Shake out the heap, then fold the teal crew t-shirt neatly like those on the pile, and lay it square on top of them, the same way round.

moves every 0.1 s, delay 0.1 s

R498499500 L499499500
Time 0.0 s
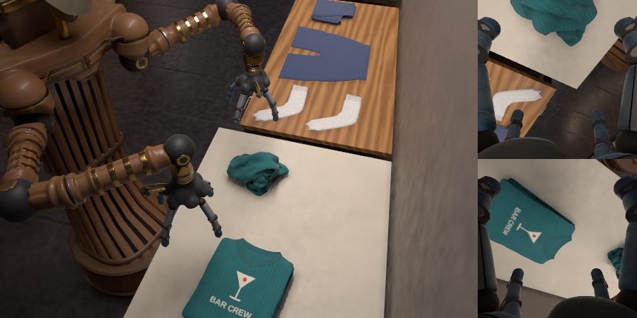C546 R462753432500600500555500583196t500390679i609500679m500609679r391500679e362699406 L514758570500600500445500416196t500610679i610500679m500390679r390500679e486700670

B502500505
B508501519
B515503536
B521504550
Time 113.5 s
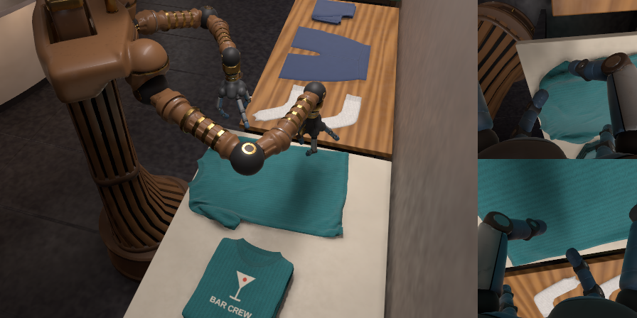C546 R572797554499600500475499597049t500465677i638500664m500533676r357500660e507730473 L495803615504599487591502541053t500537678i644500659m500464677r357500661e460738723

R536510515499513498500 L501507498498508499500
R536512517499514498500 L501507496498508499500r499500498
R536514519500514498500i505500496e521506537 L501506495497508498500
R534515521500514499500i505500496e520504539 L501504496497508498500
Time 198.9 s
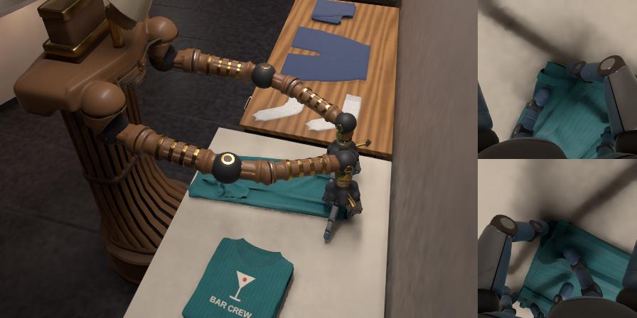C546 R603828493513599498416512552039t500469679i646500657m500528677r354500657e490752483 L612828545511599498584490447041t500531679i646500657m500471677r355500658e527751617

Rt500505500m500499502 Lt500496500m500501502
Rt500505500 Lt500496500
Rt500505500m500501503 Lt500496500m500499503
Rt500505500m500501503 L499502500t500495500m499499503
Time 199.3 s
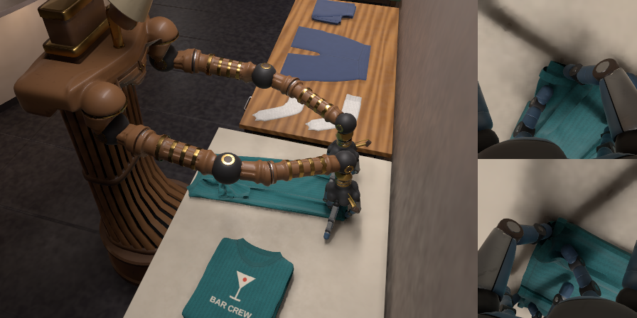C546 R603828493513599498416512552027t500476679i646500657m500522676r354500657e489752482 L612829545511599498584490447028t500526679i646500657m501478676r355500658e527751617

Rt500505500m500500503 Lt500495500m499499503
Rt500506500m500500503 Lt500495500m499500502
Rt500506499m500500502 Lt500495500m499500502
Rt500506499m500499502 Lt500495500m499500502
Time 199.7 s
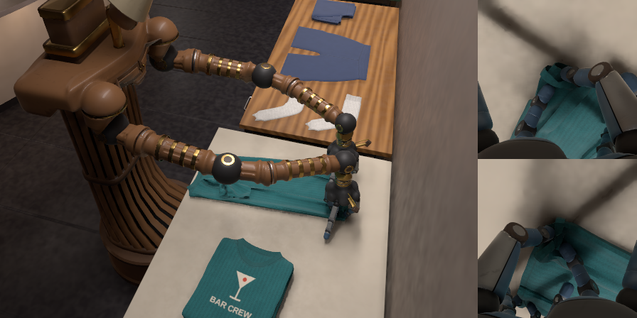C546 R603828493513599498416512552017t500482679i646500657m500518677r354500657e489752482 L612828545511599498584489447019t500520679i646500657m501481677r355500658e527751617

Rt500506499 Lt500495500m500500503
Rt500505500m501500502 Lt500495500m500500503
Rt500505500m501500502 Lt500495500m500500503
Rt500505500m501499502 Lt500494500m500501502
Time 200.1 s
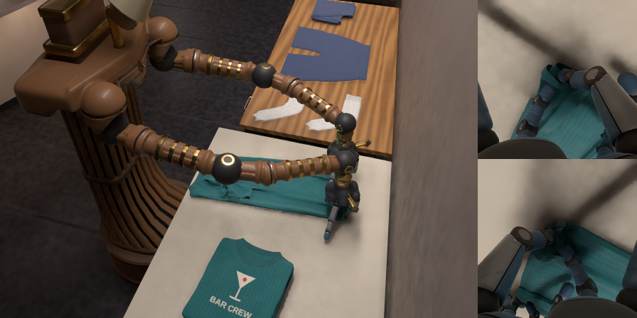C546 R603828493513599498416513552007t500488679i646500657m499514677r354500657e489753482 L612828545512599498584489447010t500515679i646500657m500485677r355500658e527751617

Rt500506500 Lt500494499m500502501
Rt500506499m500499502 Lt500493499m500502501
Rt500506500m500502501 Lt500493499m500502501
Rt500513492i496500503m500487492r503500503 Lt500496499m500498501
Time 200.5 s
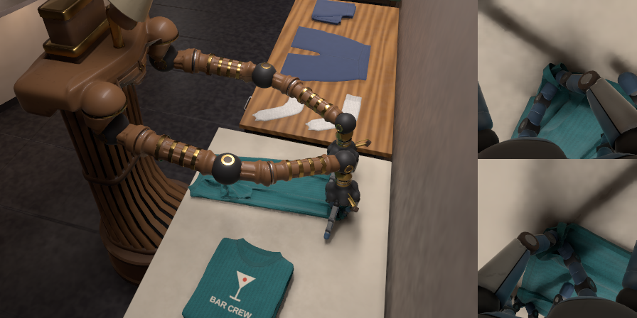C546 R603828493514599498416513552001t500492680i646500657m500512678r354500657e489752482 L612828545512599498584489447002t500510680i646500657m500489678r355500658e527751617

Rt500523484i493500506m500473482r506500505 Lt500487492i496500503m500514492r501500501
R498504500t500529478i492500506m500464473r508500506 Lt500477484i493500506m500528481r505500504
Ri492500506m500465474r508500506 Lt500471479i492500506m500536473r509500507
Ri492500506m500466475r508500506 Li492500506r509500507
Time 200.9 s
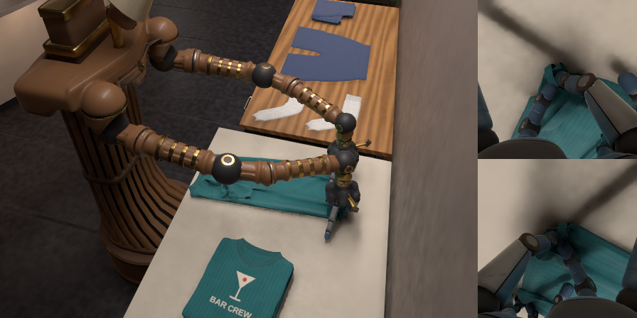C546 R603828493514599498416513552000t500493680i641500662m500512677r359500662e489752482 L612828545512599498584489447000t500508680i643500660m500489677r356500660e527751617

Ri492500505r508500505 Li492500506r508500506
Ri492500505r508500505 Li492500505r508500506
Ri492500505r508500505 L499502501i492500505r508500505
Ri492500505r508500504 Li492500505r508500505
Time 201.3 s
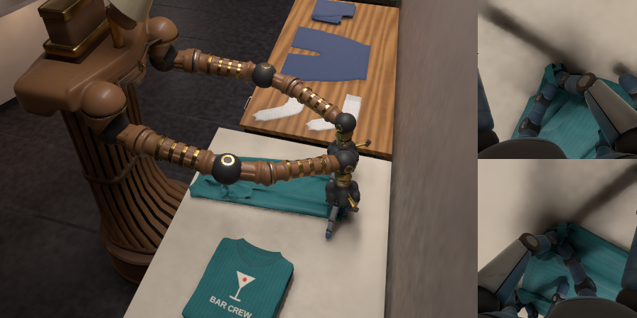C546 R603828493514599497416513552000t500493680i631500669m500511677r369500668e489752482 L612828545512599498584489447000t500508680i633500667m500489677r367500668e527751618

Ri492500505r507500504 Li492500505r507500504
Ri491500504r507500504 Li492500505r508500504
Ri491500504 Li491500504
Rr505500503 Li492500504r506500503
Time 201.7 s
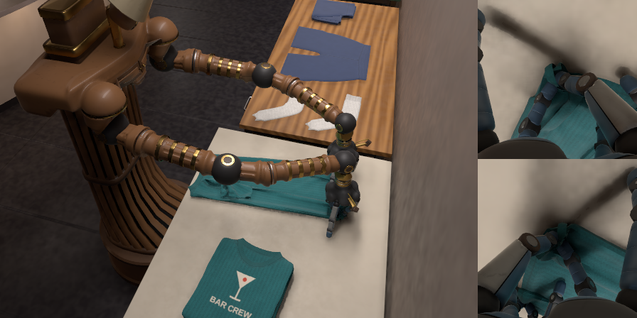C546 R603828493514599497416513552000t500493680i622500674m500511677r377500673e489752482 L612828545512599498584489447000t500508680i624500673m500489677r376500673e527751618

Rr506500503 Lr506500503
hold
hold
hold
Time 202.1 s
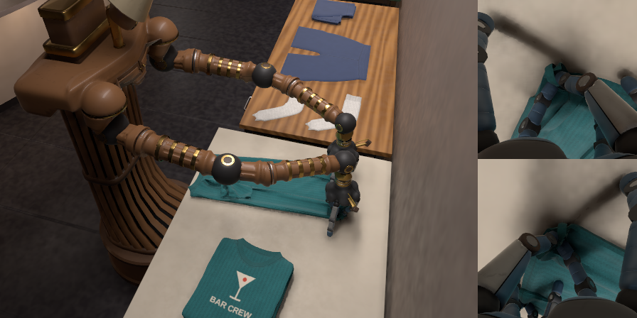C546 R603828493514599497416513552000t500493680i616500677m500511677r384500676e489752482 L612828545512599498584489447000t500508680i616500677m500489677r382500676e527751618

Li499500500
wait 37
R496498500 L497498501
R494493501 L495493502e500495500
R491486501500500501500 L491486502
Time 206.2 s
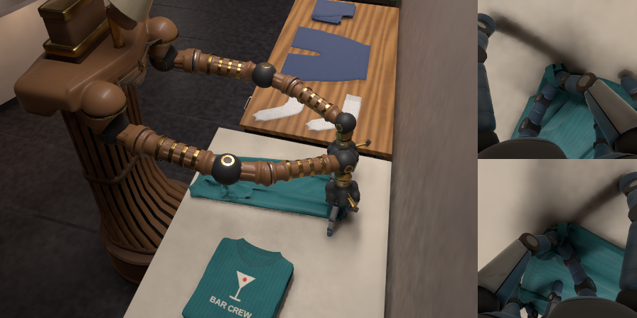C546 R603828493514599497416513552000t500493680i615500677m500511677r385500677e489752481 L612828545512599498584489447000t500508680i615500677m500490677r383500677e527751618

R487478502e499489493 L488478502
R485474503501500501500e496488490 L485475502
R483474502e498490490 L483474503
R482476503500500502500e496491491 L482476503500500501500
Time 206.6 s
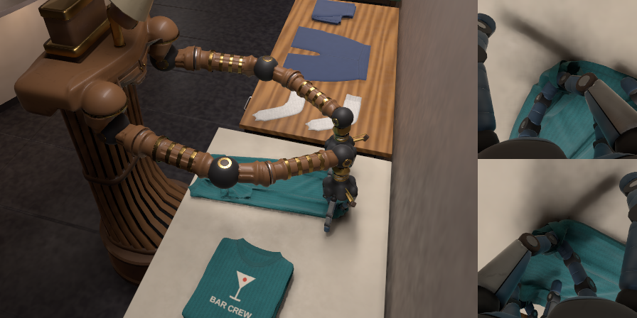C546 R598820493513599497416512552000t500493680i615500677m500511677r385500677e486748474 L608820546512599498584488447000t500508680i615500677m500490677r384500677e529745625

R482477504e497491492 L482477504
R481478504e493492488 L482478505500500502500
R480477504501500501500 L481476504
R480477503 L479477504
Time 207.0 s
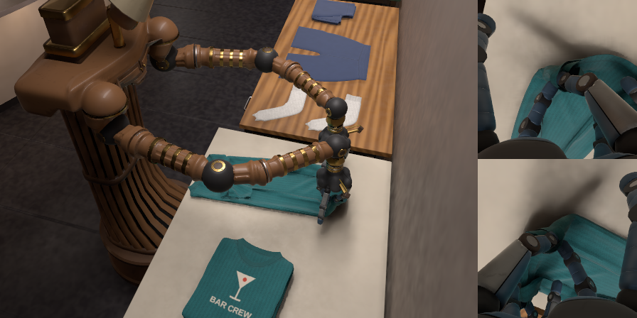C546 R591810495512599497416512552000t500493680i615500677m500511677r385500677e482743465 L600810547512599498584489447000t500508680i615500677m500490677r384500677e529740633

R480477504501500502500 L480477503501500502500
R480478504 L481478504e499488504
R480479503500500502500 L480479504
R480478504 L480478504500500502500
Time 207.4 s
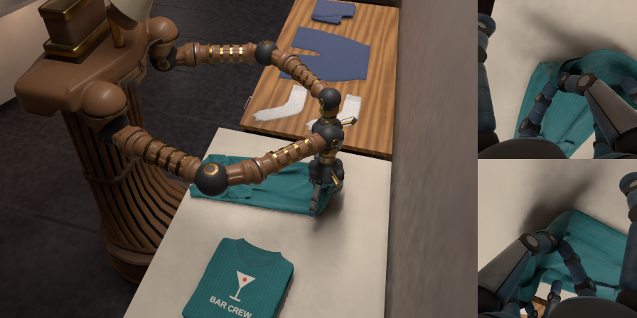C546 R582800496511599498416510553000t500493680i615500677m500511677r385500677e477739458 L591800549510599498584490447000t500508680i615500677m500490677r384500677e529735639

R479478505501500502500 L479479504
R479479504e494490493 L479479504
R479480503 L480479504500500502500
R480480504500500502500 L480480504
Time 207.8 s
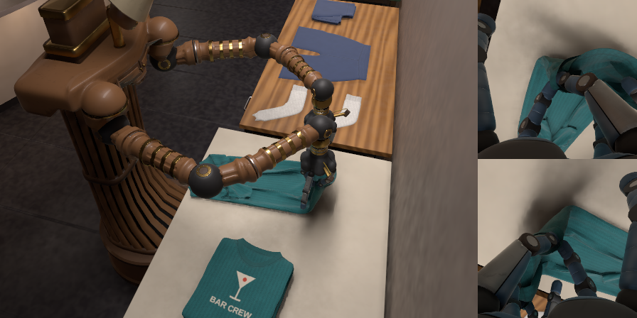C546 R573791498509600498415509553000t500493680i615500677m500511677r385500677e473734453 L582791550509600498584491447000t500508680i615500677m500490677r384500677e529730645

R482483503 L482484504
R486487503 L486488503501500501500e499493500
R490492502 L491491502
R495495501501500501500 L495495501500500501500
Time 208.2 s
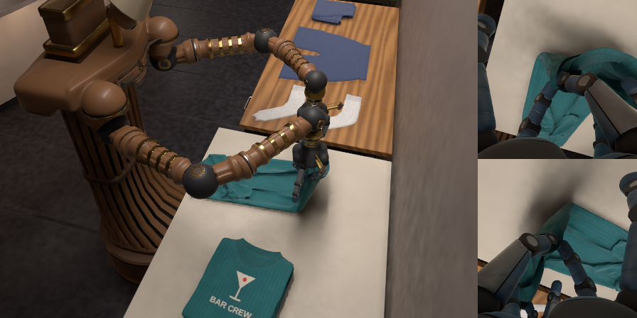C546 R565784499508600498415508553000t500493680i615500677m500511677r385500677e470731450 L575784552508600499584493447000t500508680i615500677m500490677r384500677e528726648

hold
Rt500528480
hold
hold
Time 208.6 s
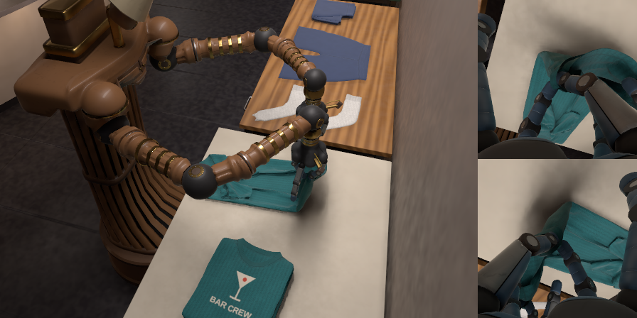C546 R564783499507600499415507553000t500493680i615500677m500511677r385500677e470731449 L574783552507600499584493447000t500508680i615500677m500490677r384500677e528726648

hold
hold
L499499500
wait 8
B493499500
B482498500
Rm500466475 B469497500
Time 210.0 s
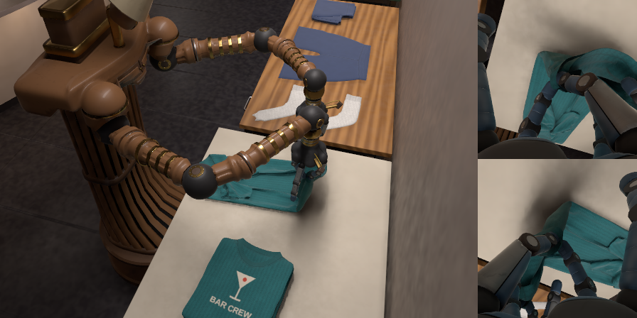C546 R564783500507600499415506553000t500493680i615500677m500511677r385500677e469731449 L573783552507600499585494447000t500508680i615500677m500490677r384500677e527726648

B458496500
B449495501
B443494501
B439494501
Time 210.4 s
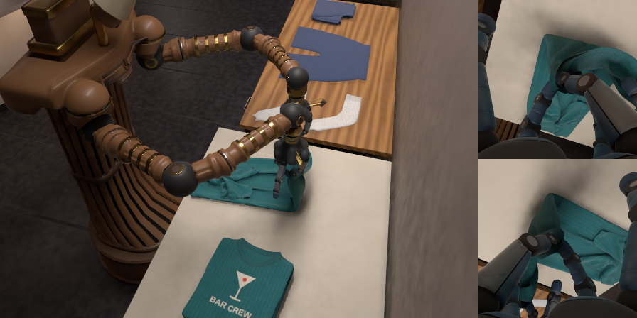C546 R546782503507600499415507552000t500493680i615500677m500511677r385500677e451730452 L555782555507600499585493447000t500508680i615500677m500490677r384500677e509725652

B439494501
B442494501
B446495500
B453496500
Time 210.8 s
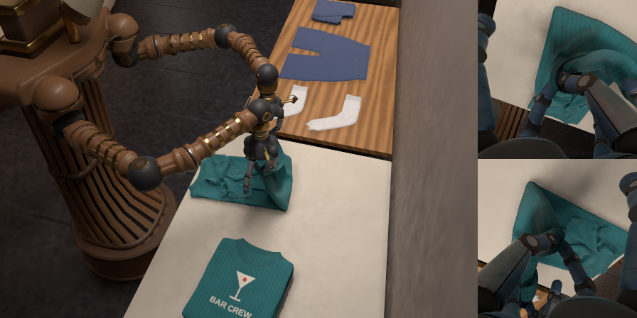C546 R519782508507600499415507552000t500493680i615500677m500511677r385500677e425731457 L528782560507600499585493447000t500508680i615500677m500490677r384500677e482726656

B463496500
B475497501
B488499500
hold
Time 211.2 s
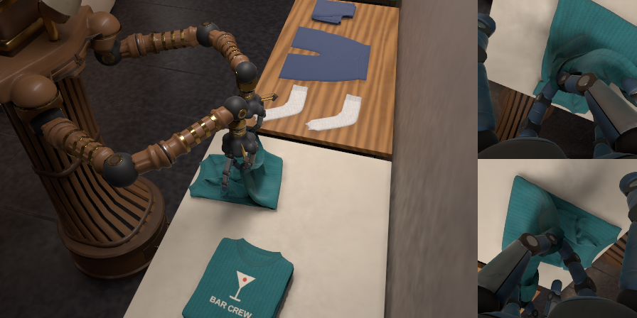C546 R502782511507600499415507552000t500493680i615500677m500511677r385500677e409731460 L511782563507600499585493447000t500508680i615500677m500490677r384500677e465726659

hold
hold
hold
hold
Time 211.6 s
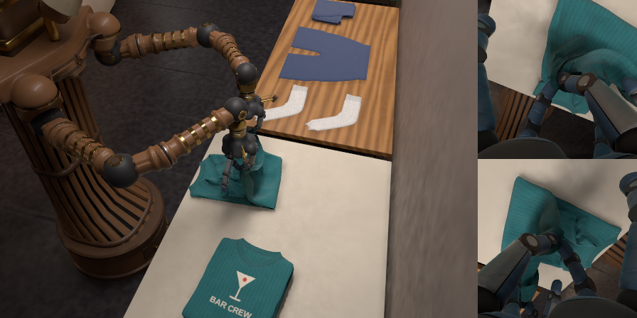C546 R503783511507600499415506552000t500493680i615500677m500511677r385500677e408731460 L512783563507600499585494447000t500508680i615500677m500490677r384500677e465726659

hold
hold
hold
hold
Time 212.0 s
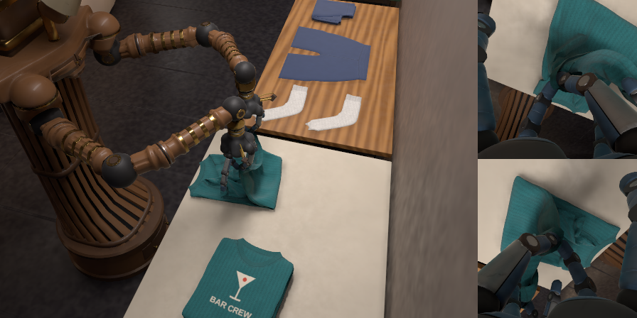C546 R502783511507600499415507552000t500493680i615500677m500511677r385500677e407731460 L511783563507600499585493447000t500508680i615500677m500490677r384500677e465726659

hold
R498499501 L498499501
R495501501 L495501501
R492503501 L492503502
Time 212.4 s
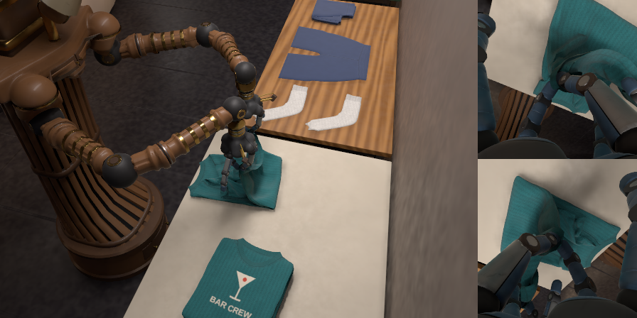C546 R502783511507600499415507552000t500493680i615500677m500511677r385500677e408731460 L511783563507600499585493447000t500508680i615500677m500490677r384500677e465726659

R487506502 L487506503
R482509504 L483509503
R480512504500500501500 L480512504500500501500
R479513504 L479513504
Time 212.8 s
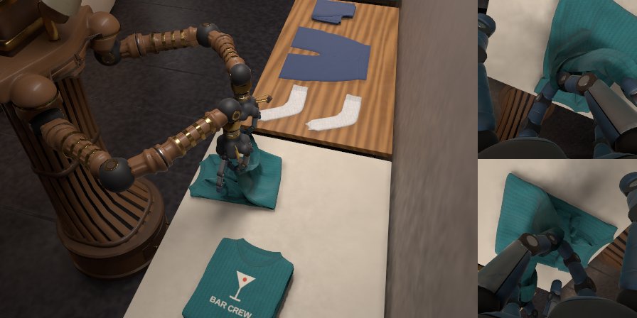C546 R497786512507600499415507552000t500493680i615500677m500511677r385500677e405733457 L506786564507600499585493447000t500508680i615500677m500490677r384500677e465728662

R480514503e493508492 L479514504e500507506
R480514503 L480514504e500506505
R480514504500501501500 L480514504500500501500e500509505
R480515504 L481515503
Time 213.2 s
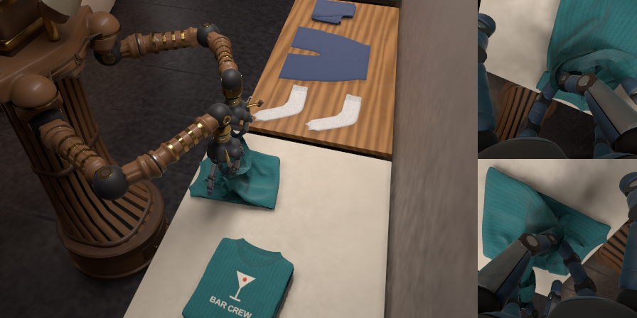C546 R488792513507600499415506552000t500493680i615500677m500511677r385500677e400737452 L497792566507600499585494447000t500508680i615500677m500490677r384500677e464731667

R481515504 L482515504500500501500
R482516503501500502500 L482516504
R482516504 L482516503500500502500
R483517503500500502500 L483516503
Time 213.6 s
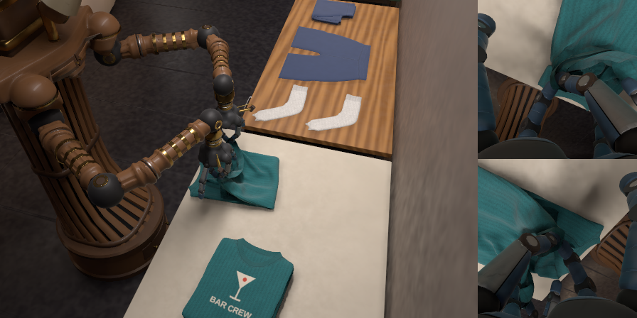C546 R480800515505600499415505553000t500493680i615500677m500511677r385500677e397742449 L489800567506600499585495447000t500508680i615500677m500490677r384500677e464735670

R483518503500500502500e496509497 L483518503501500502500e500508501
R483518504 L483519504501500502500
R484517503500500501500 L484518503500500502500
R485518503501500502500 L485518504500500502500
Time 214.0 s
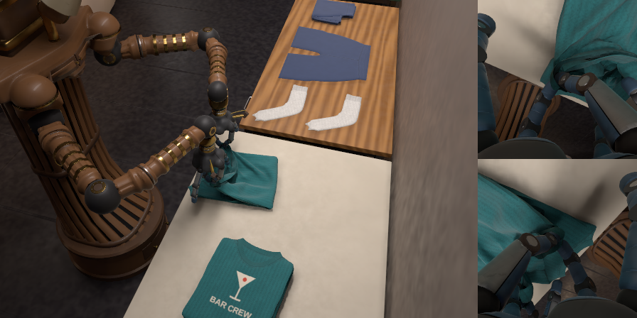C546 R472808516503600499415503553000t500493680i615500677m500511677r385500677e394746446 L481808568503600500585497447000t500508680i615500677m500490677r384500677e464739672

R486518503501500502500 L486518503
R488517503 L487516502500500501500
R490512502500500501500 L490512502
R493508502 L494508502500500501500
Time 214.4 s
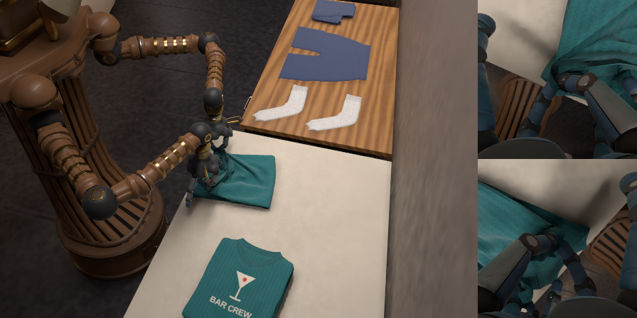C546 R466816517501600500415501553000t500493680i615500677m500511677r385500677e391752445 L475816569501600500585499447000t500508680i615500677m500490677r384500677e464745673

R497503501 L497503501
hold
R499499500 L499499500
hold
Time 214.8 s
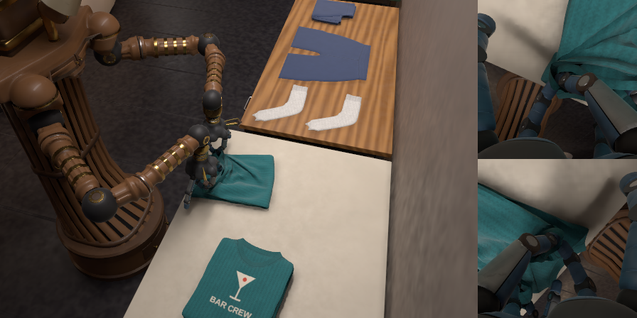C546 R465819517500600500415500553000t500493680i615500677m500511677r385500677e390753444 L474819570500600500585500447000t500508680i615500677m500490677r384500677e464746673

hold
L499499501
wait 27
R499498500500498500500 L499499501
R499497498500497500500 L500498503
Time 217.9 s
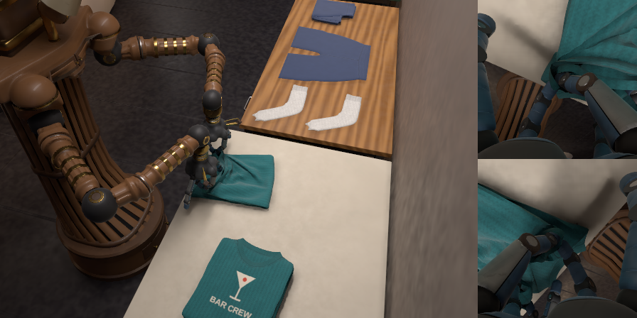C546 R465819517500600500415500553000t500493680i615500677m500511677r385500677e390753444 L474819570500600500585500447000t500508680i615500677m500490677r384500677e464746673

R499497496500495500500e501494500 L501496504
R499496496500493500500e500494499 L501496505500499500500e499496503
R499495495500491500500 L501495507
R499495493500490500500 L501495508500499500500
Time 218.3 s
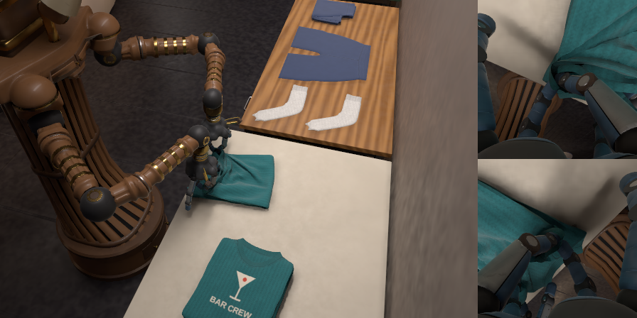C546 R465818516500600500411500546000t500493680i615500677m500511677r385500677e390751443 L475818571500600500585500448000t500508680i615500677m500490677r384500677e463745675

R499495492500490500500 L501496508500499500500
R499495493500490500500 L501496508500498500500
R498496493500490500500 L501496508
R497497493500490500500 L500497508500499500500
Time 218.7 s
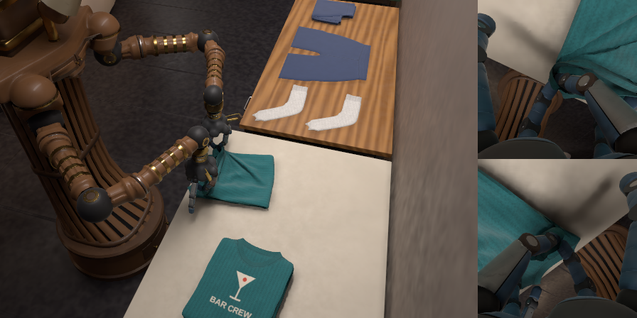C546 R465816512500600500405500531000t500493680i615500677m500511677r385500677e388750442 L475816574500600500586500450000t500508680i615500677m500490677r384500677e463744678

R497498494499491500500 L499499508500498500500
R497499495499492500500 L499500508500498500500
R496500494500492500500 L499500508500498500500
R496501494500492500500 L498500508
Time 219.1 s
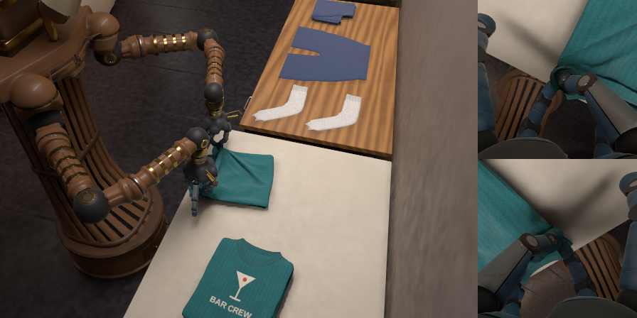C546 R464815509500600500402500517000t500493680i615500677m500511677r385500677e386750440 L476815578500600500588500452000t500508680i615500677m500490677r384500677e462744681

R496501495500493500500 L498501507500498500500
R496500496500494500500 L499501506
R497500497500495500500 L499500504
R498500498500497500500e500498500 L498500503501499500500
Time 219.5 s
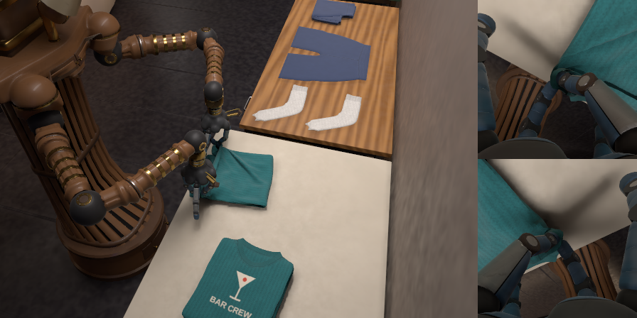C546 R462816507500600500400500506000t500493680i615500677m500511677r385500677e383750439 L475816580500600500589500454000t500508680i615500677m500490677r384500677e461745684

hold
L499499501500500500500
hold
hold
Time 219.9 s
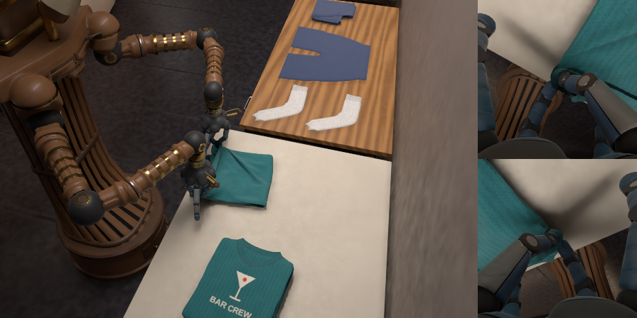C546 R462816506500600500400500504000t500493680i615500677m500511677r385500677e383750438 L475816581500600500589500455000t500508680i615500677m500490677r384500677e461745684

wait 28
R499501501 L499501500
R498503502 L498503500
R498505502 L498505499
R498506503 L497506499
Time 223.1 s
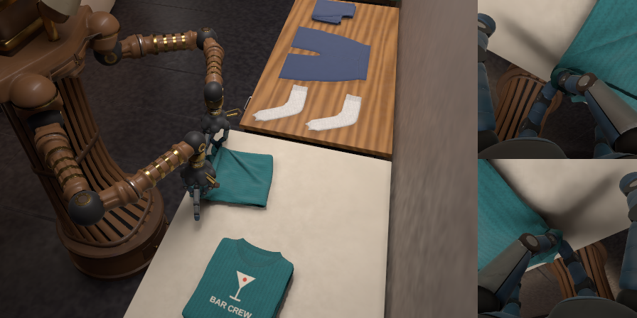C546 R462817507500600500400500504000t500493680i615500677m500511677r385500677e383750439 L475817581500600500589500455000t500508680i615500677m500490677r384500677e461745684

R497508505 L496508497
R497509506 L495509496
R499509508 L495510494
R500508509 L495509493
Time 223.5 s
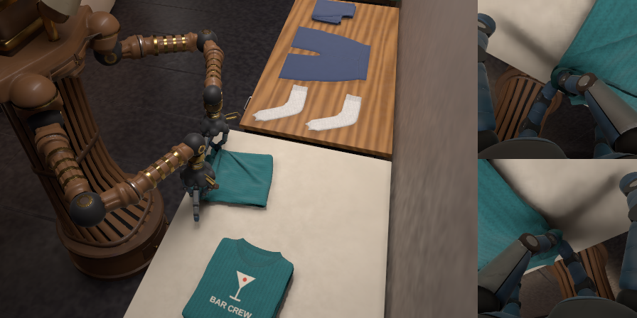C546 R461821508500600500400500504000t500493680i615500677m500511677r385500677e383753439 L474821579500600500589500455000t500508680i615500677m500490677r384500677e461748683

R500507509 L496507493e502504493
R500506508 L497505494e502502493
R499504507 L497503495e502501493
R499502505 L497502496
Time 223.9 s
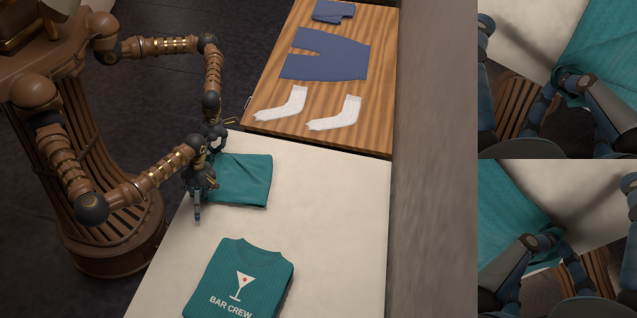C546 R461824512500600500400500504000t500493680i615500677m500511677r385500677e385755441 L472824576500600500589500455000t500508680i615500677m500490677r384500677e462749680

hold
L499500500
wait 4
Rt500527480i501500500m500467476r499500500 Lt500472480i501500500m500533475
Rt500515488i509500496m500480486r491500496 Lt500485488i510500496m500521485r491500495
Rt500493497i520500489m500503497r480500489 Lt500507497i521500489m500497497r479500488
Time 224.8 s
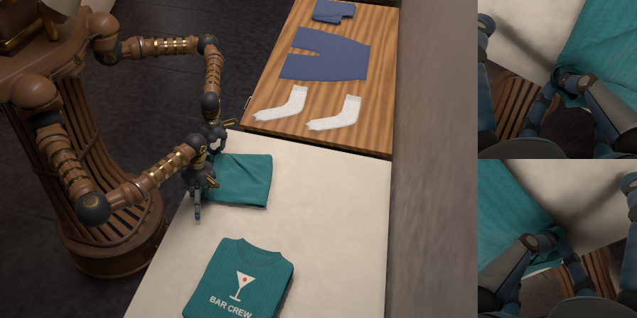C546 R461825513500600500400500504000t500493680i616500677m500511677r384500677e386756441 L472825575500600500589500455000t500508680i615500677m500490677r384500677e462749679

Rt500480500i523500486m500518502 Lt500519499i526500483m500482501r479500487
Rt500480501i521500485m500522504r484500489 Lt500520501i520500486m499478503r484500489
Rt500481501i513500490r485500489 Lt500517501r487500489
Rt500493500i508500494m500508502 Lt500507500i506500495m500492502r490500492
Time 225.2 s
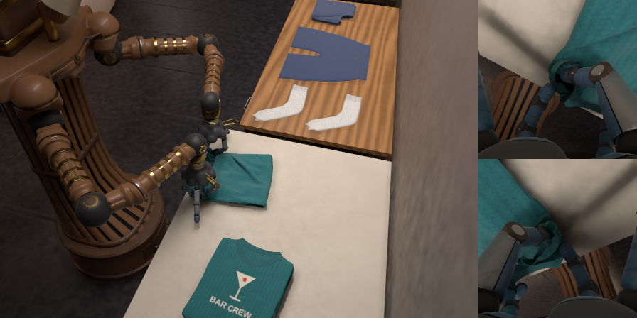C546 R461825513500600500400500504026t500477679i638500664m500522677r365500666e386756441 L472825575500600500589500455026t500524678i640500663m500478677r364500665e462749679

Lt500502500
Rm500499500
hold
hold
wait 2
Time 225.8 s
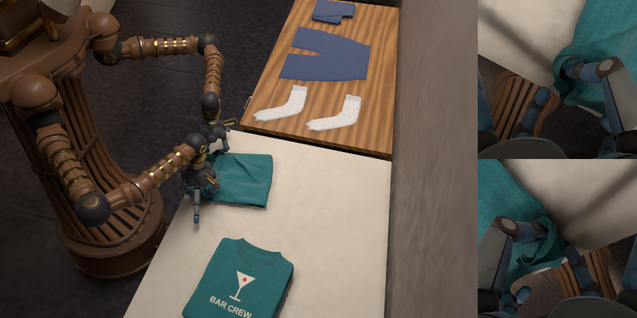C546 R461825513500600500400500504040t500470679i646500658m500530679r355500658e386756441 L472825575500600500589500455041t500530679i645500658m500470679r354500657e462749679

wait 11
R499497501 L499497501
R498494501 L498495501
R496491501 L496491501
R496488501e500493499 L496487501
R498482499e501488499 L499482502
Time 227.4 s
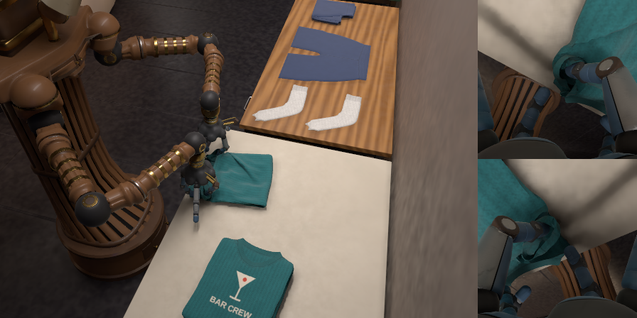C546 R461823513500600500400500504040t500470679i646500658m500530679r355500658e385755441 L471823575500600500589500455041t500530679i645500658m500470679r354500657e462748679

R500477496 L502478505
R504473492500502500500 L507474507500501500500
R508471488500505500500 L512470508500502500500
R509471487500505500500e502495501 L514471510500502500500e499484505
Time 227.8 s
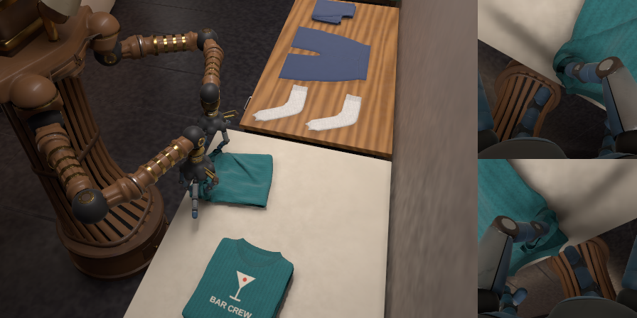C546 R461813511500600500400500505040t500470679i646500658m500530679r354500658e385749440 L473813577500600500589500454041t500530679i645500658m500470679r354500657e462744681

R509475488500504500500e503485501 L514475509500502500500e499485504
R507481491500503500500 L511481507e499489502
R505486494 L507487505e500494499
R502493497 L503493503
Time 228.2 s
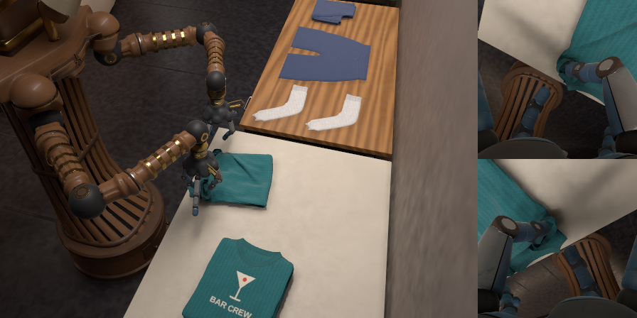C546 R465803506500600500401500512040t500470679i646500658m500530679r354500658e385742439 L479803580500600500588500452041t500530679i645500658m500470679r354500657e461737683

hold
hold
R499499501 L499499500
hold
hold
